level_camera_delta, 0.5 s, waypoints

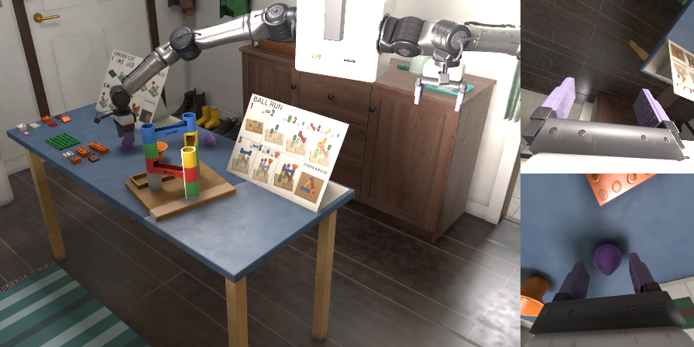R -551 863 1822, 0 100 0, -57 0 82, 64. L 472 495 1249, 0 100 0, -87 0 49, 94. Base. Camera 915, 0 50 87, 100 1 0

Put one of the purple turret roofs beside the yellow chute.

R500527501500500501473 L500500500
